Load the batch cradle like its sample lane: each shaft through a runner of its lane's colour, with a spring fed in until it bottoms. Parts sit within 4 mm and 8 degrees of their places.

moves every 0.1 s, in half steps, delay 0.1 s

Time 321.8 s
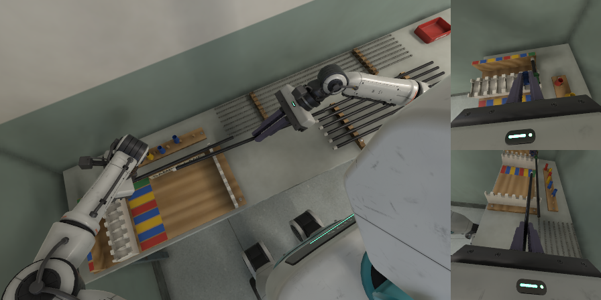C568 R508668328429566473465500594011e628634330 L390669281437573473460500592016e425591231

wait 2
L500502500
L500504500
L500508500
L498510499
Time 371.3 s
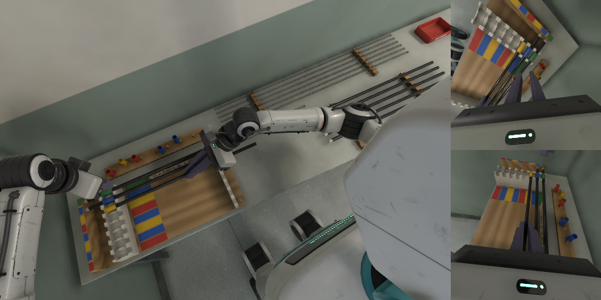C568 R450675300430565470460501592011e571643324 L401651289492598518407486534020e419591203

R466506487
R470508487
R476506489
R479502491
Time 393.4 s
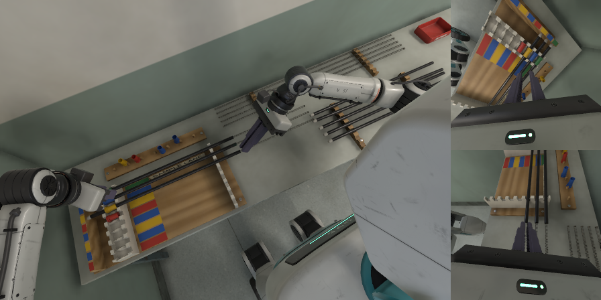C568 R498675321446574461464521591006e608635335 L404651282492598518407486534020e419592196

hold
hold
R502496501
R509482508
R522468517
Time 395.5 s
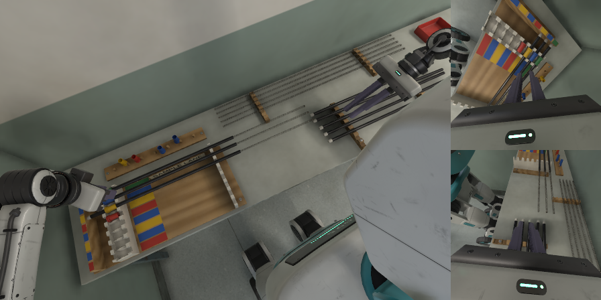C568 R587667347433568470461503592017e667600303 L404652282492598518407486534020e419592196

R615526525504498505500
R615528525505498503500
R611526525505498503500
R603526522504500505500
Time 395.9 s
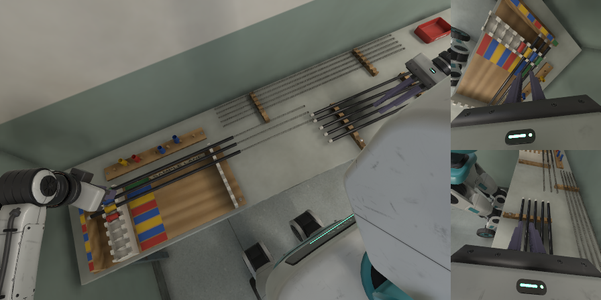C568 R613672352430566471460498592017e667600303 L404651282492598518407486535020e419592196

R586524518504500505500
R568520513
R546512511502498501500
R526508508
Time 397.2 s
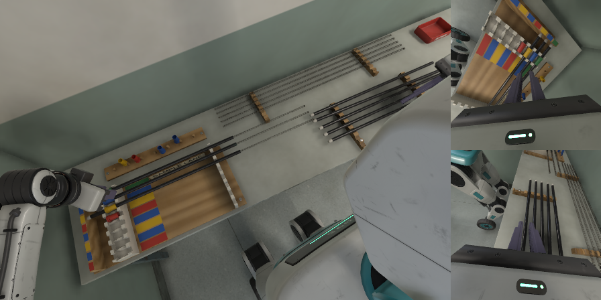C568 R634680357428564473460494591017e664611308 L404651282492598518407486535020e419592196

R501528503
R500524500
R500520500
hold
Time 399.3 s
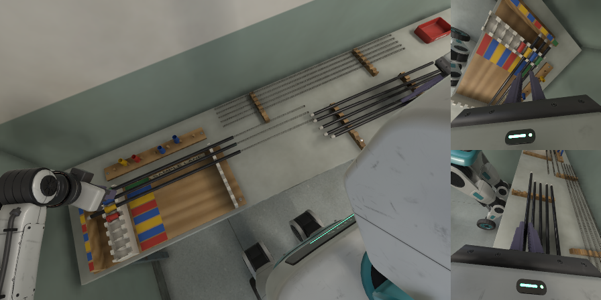C568 R632673357428564473460494591011e665606306 L404651282492598518407486534020e419591196

R409468481
R388488477497500501500e511480483
R381498474496500502500
R376500474496500502500
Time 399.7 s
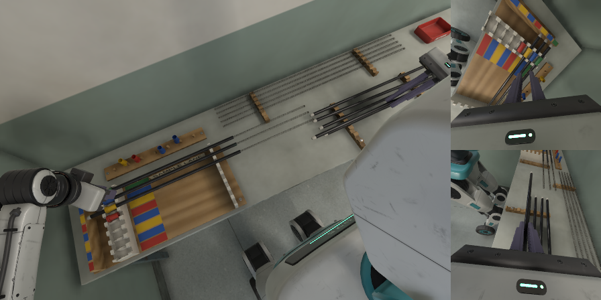C568 R609669353429565472460496591011e667600302 L404652282492598518407486534020e419592196

R376502474496500499500
R376502474496500499500
R377502472
R379500466497502501500
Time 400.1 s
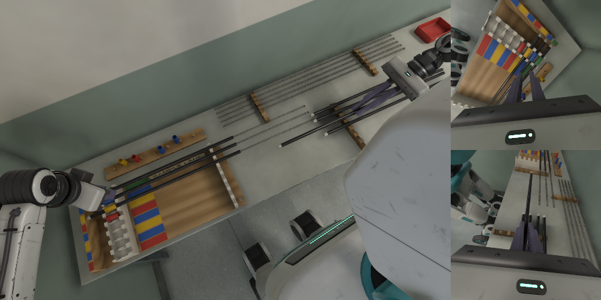C568 R582669346430565470460499591011e666604305 L404651282492598518407486534020e419592196

R379498462
R381498455500502500500
R384500450
R385498446500504500500
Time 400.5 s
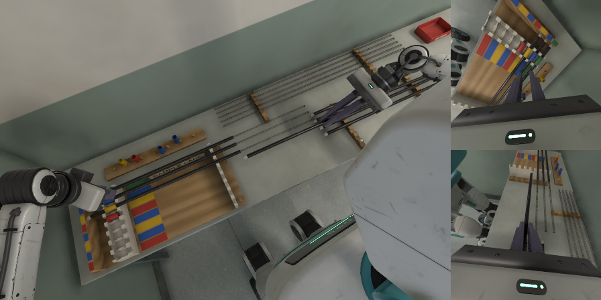C568 R555669336430565470461500592011e661612311 L404651282492598518407486534020e419592196

R386496444
R388496445e450548544
R388498445501504503500
R387498443500504500500
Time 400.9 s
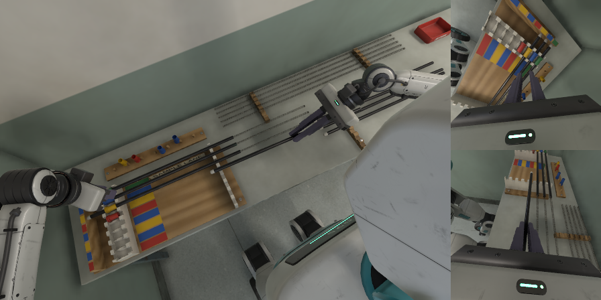C568 R530669324430565472463500593011e650623320 L404651282492598518407486534020e419592196

R387498443500504500500
R388498445500504500500
R389498444501504498500
R390500445
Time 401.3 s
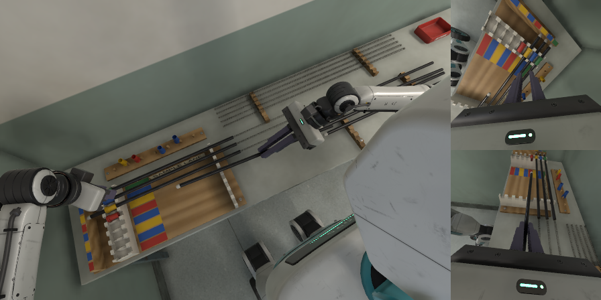C568 R505668311430566474466500594011e627633331 L404651282492598518407486534020e419592196

R392502446501504498500
R405502452501504498500
R420502462501502498500e406508505
R439508472
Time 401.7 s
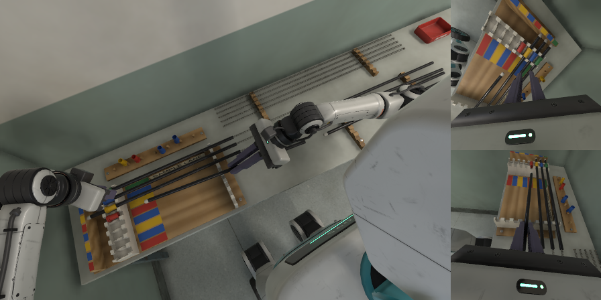C568 R484668300430568476467500594011e602638334 L404651282492598518407486534020e419591196

R453510481500502500500
R460514484
R463514488
R469512492
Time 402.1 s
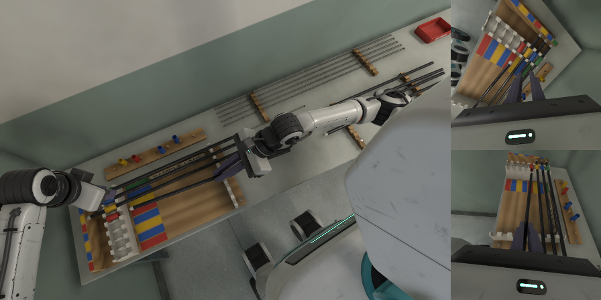C568 R474671296430568477468500595011e592640332 L404652282492598518407486535020e419591196

R478510493
R489506495
hold
hold
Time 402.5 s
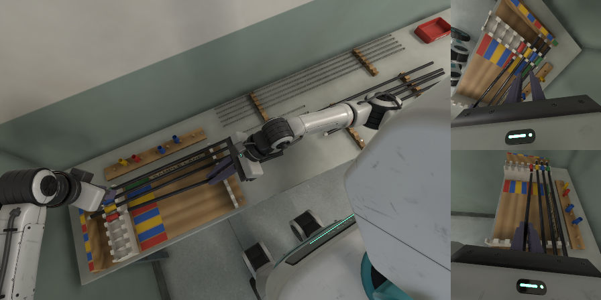C568 R471672295430568477468500595011e589641331 L404651282492598518407486535020e419591196

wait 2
R497500498
R493500496
R489500495
R486500496
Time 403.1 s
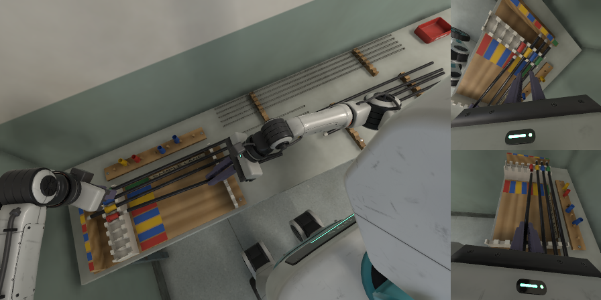C568 R470672294430568477468500595011e587641331 L404652282492598518407486534020e419591196

R485500497
R484500499
R483500496
R484502499500500500500
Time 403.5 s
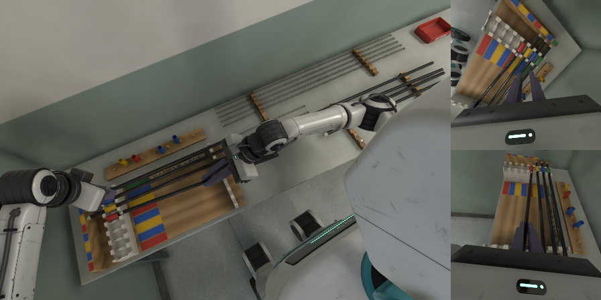C568 R467672294430568476468500595011e584641330 L404651282492598518407486534020e419591196

R487506508499496502500
R489508517497492505500
R490510519498490506500
R491512518498492506500
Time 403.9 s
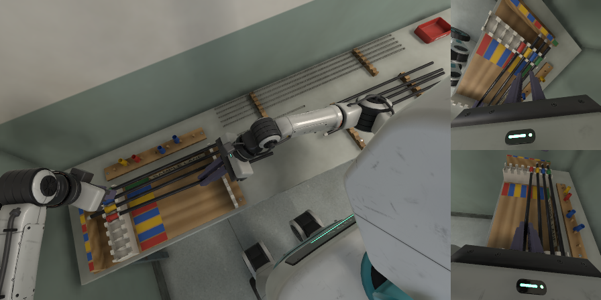C568 R464673296430566472463500593011e583641330 L404651282492598518407486534020e419591196

R488512511498494503500
R484508502
R479500491
R474498488
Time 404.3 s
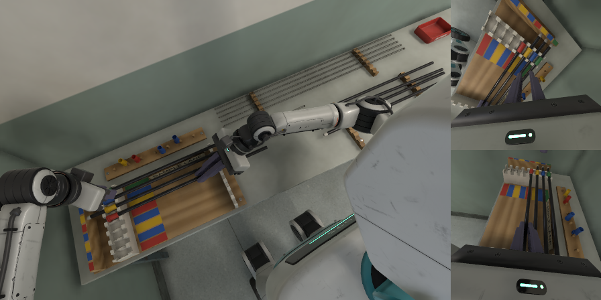C568 R460675297430564469460501592011e581642329 L404652282492598518407486534020e419591196

R468498486
R465496484
R465500484
R464504486
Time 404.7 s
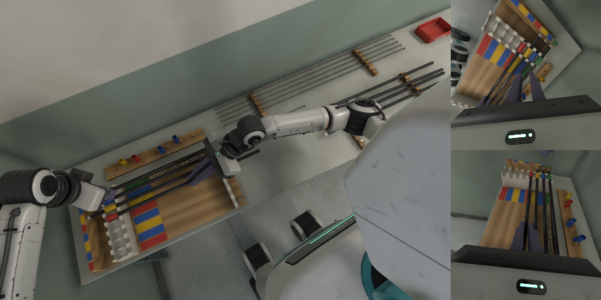C568 R453675294430564469460501592011e573641327 L404651282492598518407486534020e419591196

R466506487
R470506487
R476504489
R481504490
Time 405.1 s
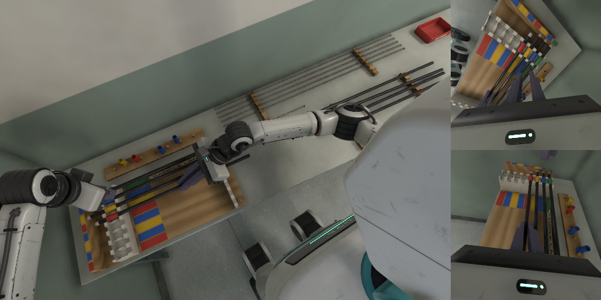C568 R446676291430564469460501592011e567641324 L404651282492598518407486534020e419591196

R484502492
R486502493
hold
hold
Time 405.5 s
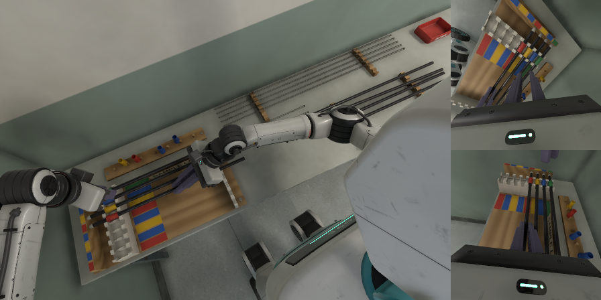C568 R443676289430564469460500592011e564641322 L404651282492598518407486535020e419591196

R498502499
hold
hold
R498502499500500500510 L500500500500500500508
R498502499500500500506
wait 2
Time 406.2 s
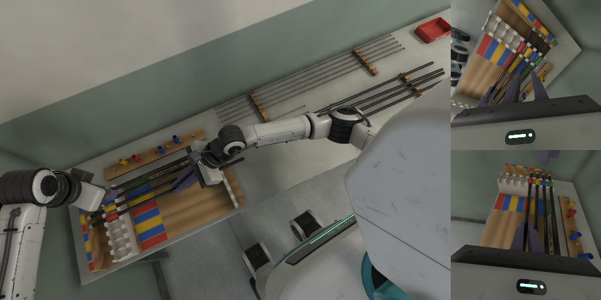C568 R443676289430564469460500592021e564641322 L404651282492598518407486534028e419591196

hold
hold
R503488502 L502502504503498499500
R507468504 L508506513506494499500
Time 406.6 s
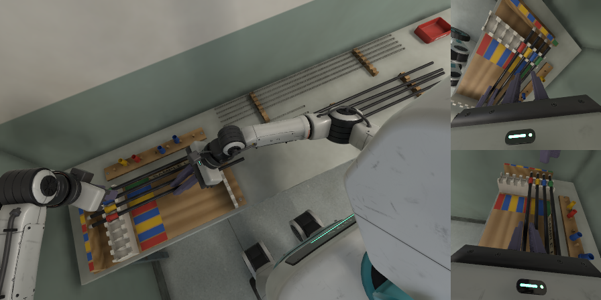C568 R443675289430564469460500592017e564641322 L404652283492598519407486534028e419592196

R522456514502500501500 L518512524511486498500
R542454530504500501500 L526516536517480497500
R565464547508500503500 L536522550522472495500
R584486565512500503500 L546528561528464494500e499506502
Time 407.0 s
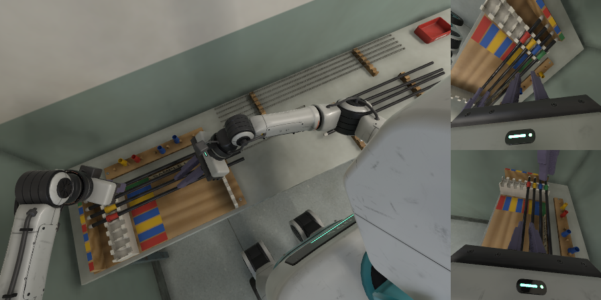C568 R452666296429564472460496592017e572637329 L410655291491595529403485517028e419593196

R597500575514500504500 L550532569533460493500e499504509
R600502577516500505500 L552532575536458493500
R600502577517500504500 L551530572533460493500
R600504577515500503500 L547528564530464494500
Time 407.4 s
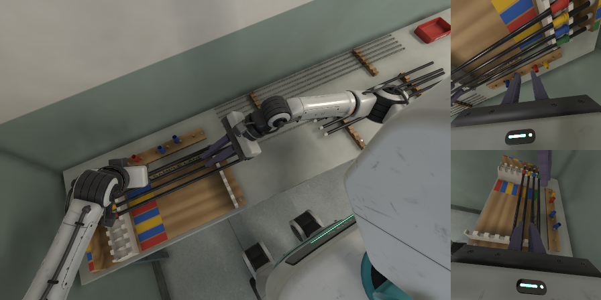C568 R474666313426565480461484591017e597636335 L421662306483586548402490483028e419595201

R600504577515500503500 L540524555526468493500
R599504575515500503500 L533520545523472494500
R598502576514500504500 L522526536518480495500
R600502577514500504500e602470479 L510538528511488498500
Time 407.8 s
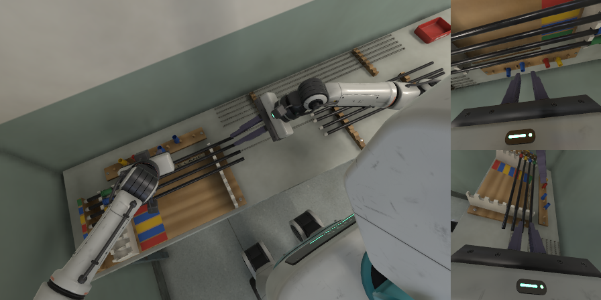C568 R496667330424564488463472588017e622633333 L428668317475578557407498463028e419598210

R598502576517500504500 L501540520506494499500
R598502576517500504500 L500530512
R598502576515500503500 L497518505e502500511
R599502579515500503500
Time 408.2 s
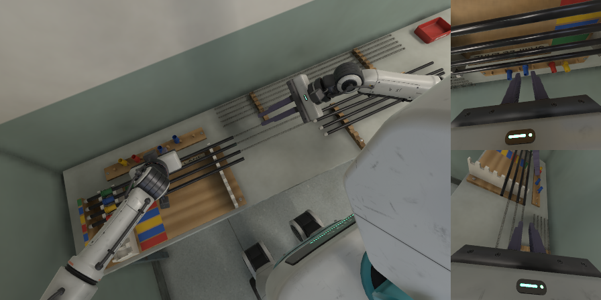C568 R518667347422563496464460584017e642626326 L429675320474577559408500460028e419601214

R599502579516500505500
R598500576516500505500
R598500574515500503500
R593502570515500503500
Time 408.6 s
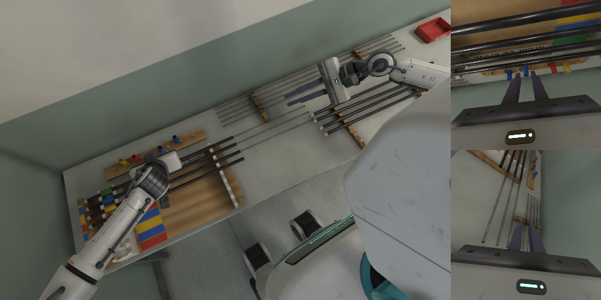C568 R541667364420560503466450579017e654620317 L428675320474577559408500460028e419601214

R575510561514500504500
R551522546511500502500
R524538525507500500500
R497552505e492510504
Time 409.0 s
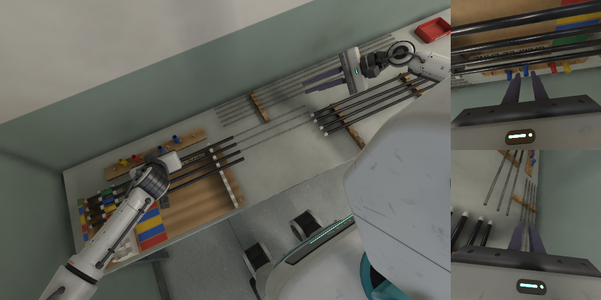C568 R553671375419558508467443575017e657619314 L428675320474577559408500460028e419601214

R483550496e487514508
R483534496
R492522495
R497508498
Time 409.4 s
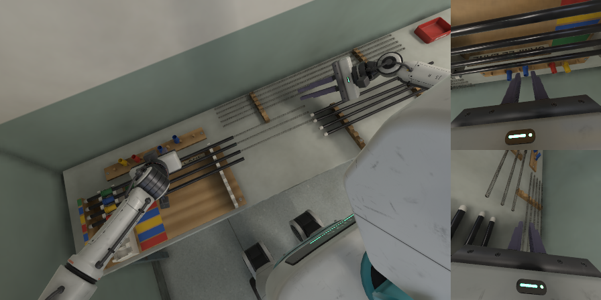C568 R550680374419558508467443575017e655622316 L428675320474577559408500460028e419600214

hold
hold
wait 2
R486508503500502500497 L497512508
R474518507 L493524514
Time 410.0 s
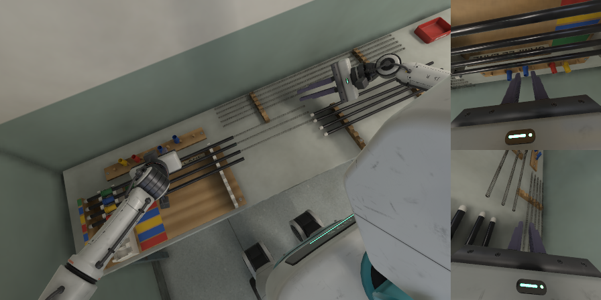C568 R549680374419558509467443575017e654623316 L428675320474577559408500460028e419601215

R471520507 L492530516
R473518504 L495528516
R477516502 L494524513
R483512501 L494520513
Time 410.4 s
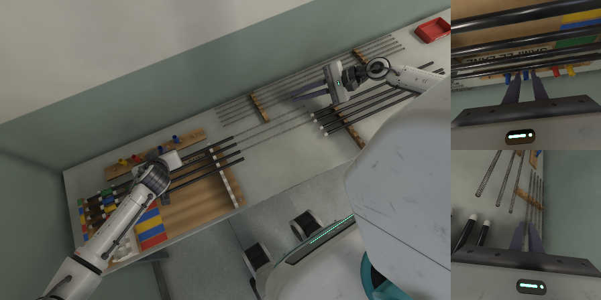C568 R543684375419558509467443575014e650627319 L427681324474577559408500460028e420604218

R492506502 L496518509
R497502501 L497512508
L499506504
L499502502
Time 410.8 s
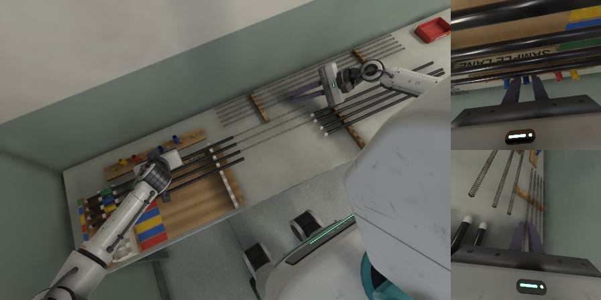C568 R541686375419558509467443575014e649628319 L426685326474577559408500460028e420605220

hold
hold
R500500500500500500486 L500500500501500498484
hold
hold
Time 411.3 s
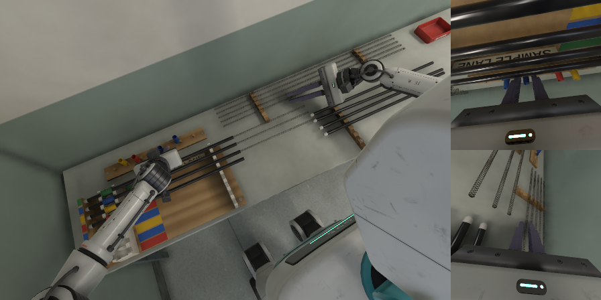C568 R541686375419558509467443575014e649628319 L426685326475577559408501460025e420605220

hold
hold
hold
R502496501 L500498500
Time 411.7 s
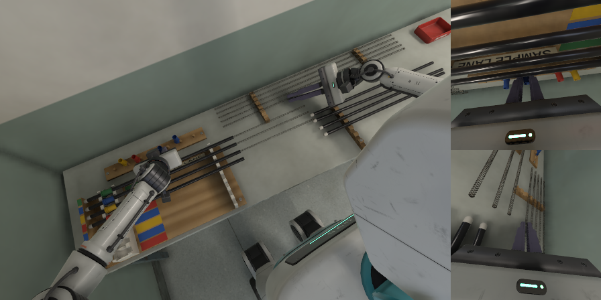C568 R541686375419558509467443575006e649628319 L426685326475577559408501460016e420605220

R511482505 L500480500
R521464511 L501460498
R531446515 L499444494496502502500
R538436515 L497438491492506504500
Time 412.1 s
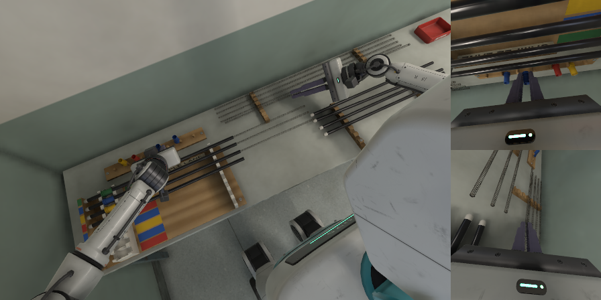C568 R546678377419558509468443575006e652624318 L426677325475577558408499461016e420602218

R540442505492500497500 L492454476483514508500
R539458485481500492500 L485474457472524510500
R536480459468500486500 L478482442462532514500e503460485
R534496437459498483500 L475478433456538516500
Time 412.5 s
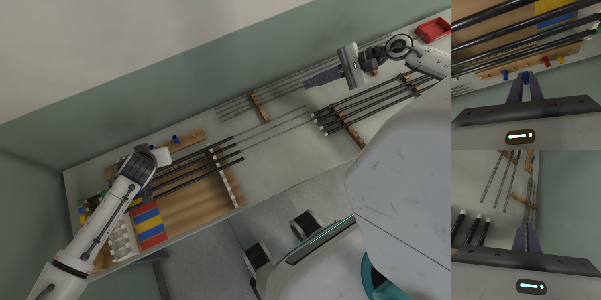C568 R554669374423563501465456582006e655618316 L423669317477585547403486479016e420594214

R537504426455498480500 L472476429452540519500
R536504423454498479500 L472476426451542520500
R532502425454500479500 L470478425451542520500
R532500430455500480500 L467480426449540519500
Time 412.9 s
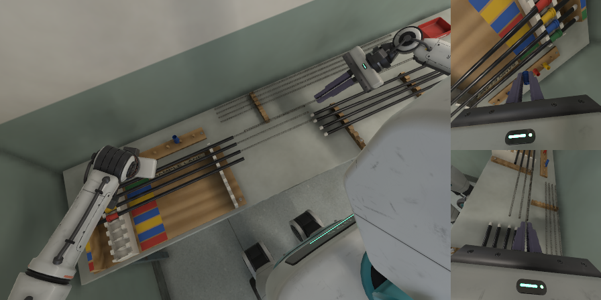C568 R562669357433571477461492592006e656616316 L416664300475594521406471518016e421588213

R530500440463498483500 L467486426448540521500
R523502450470498487500 L467494426450542522500e507480512
R506514461478500490500 L465500426451542520500e506482509
R494526470487500494500 L466504428452540519500
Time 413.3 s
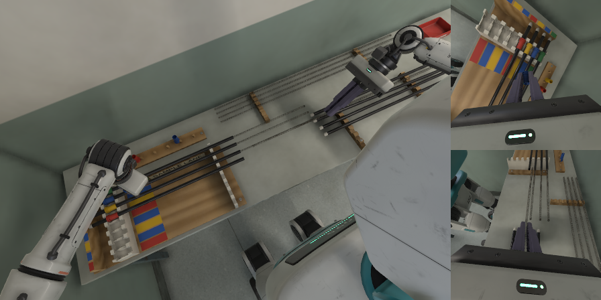C568 R567670346440570460461518590006e656616316 L409662284463593495423472557016e422584215

R485528478494498498500 L467504433454540520500
R480524487 L470502437455538518500e497510501
R481516490 L471502445461532515500e495516497
R484506492 L474504452468526512500
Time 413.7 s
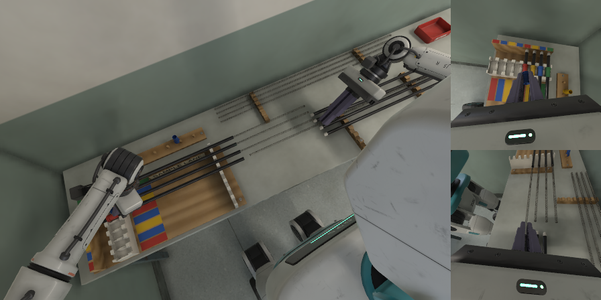C568 R563676342441569458460521589006e655618317 L402663270447582478446487583016e421585214

R491500496 L480502461472522510500
L485502471477518509500
L490514482486512507500
L495526489492508504500
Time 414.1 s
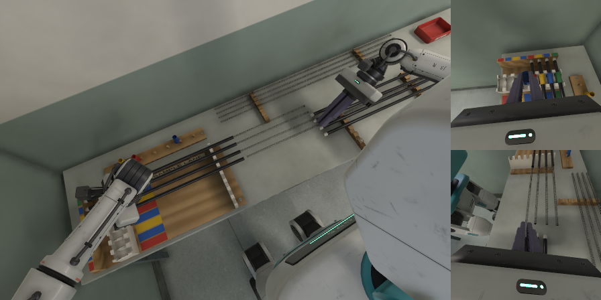C568 R562676342441569458460521589006e654619317 L398664263438574473459499591016e421586214

L496530495
L498524499
L500512500
hold
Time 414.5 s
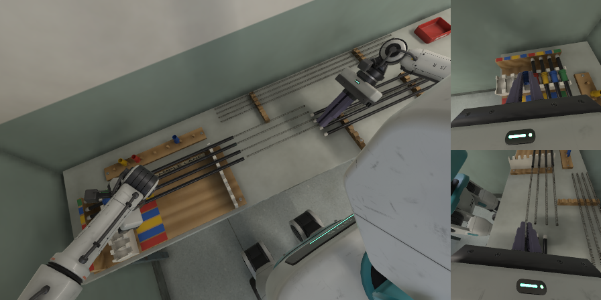C568 R562676342441569458460521589006e654619317 L398669262437573473460500592016e421588215

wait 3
R498502499
R495504497
R492504497 L500500500498500499500
R492502497
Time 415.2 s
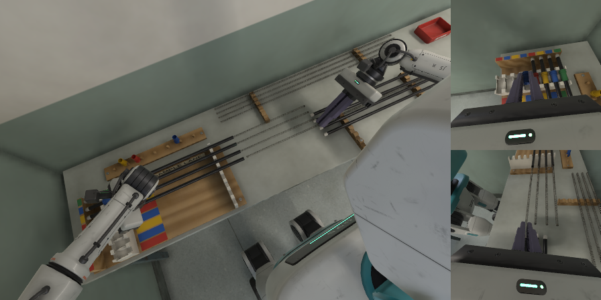C568 R561676341441569458460521589006e654619318 L398669262437573473460500592016e421588215

R492500497
R491498496
R491500496
R492500497
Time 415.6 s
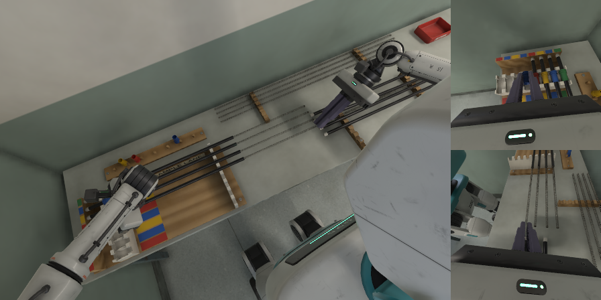C568 R559676340441569458460521589006e653620318 L398669262438573472460500592016e421588215

R495500497
R495500497
hold
hold
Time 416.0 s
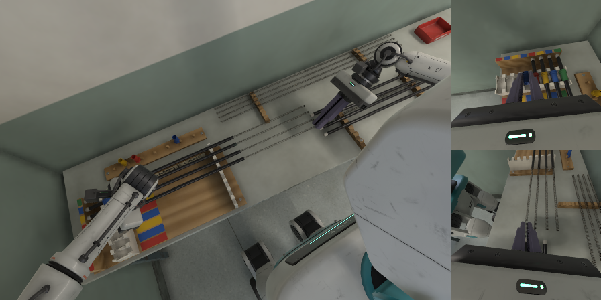C568 R558676340441569458460521590006e653620318 L398669262438573472460500592016e421588215

hold
R481498492 L500504500
R460498484501502498500 L500506500501500498500
R441498473 L500510500e496514495
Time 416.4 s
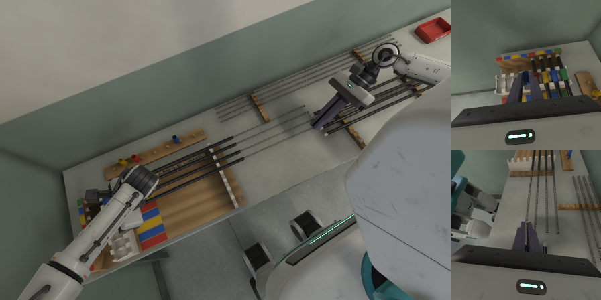C568 R553676338441569458461521590006e652621319 L398670262438573473460500592016e421588215

R428498467 L500512500500500500500e495522497
R414498463 L500510500498500506500e500514512
R405498459500500500500 L499504502497500512500
R402500457e436522535 L502502501494500513500
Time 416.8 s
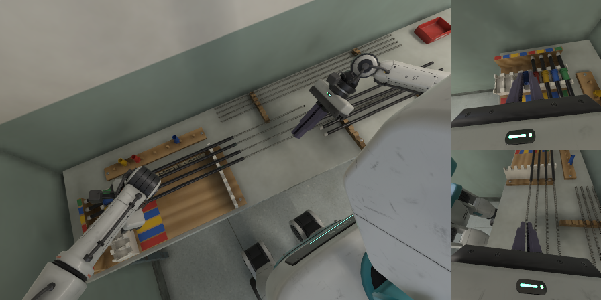C568 R535676330442570459461521590006e642627325 L398672262435570472460500592016e421591217

R400500459 L502504501494500513500
R400498459 L500508500496500509500
R403500458 L501510498
R414500463 L501510498
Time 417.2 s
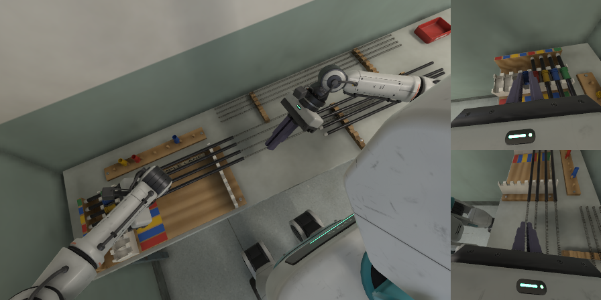C568 R513676320442570458461521590006e625632332 L398673262430565470460500592016e421593222

R428500467 L500508500
R450498477
R470498487
R486500496
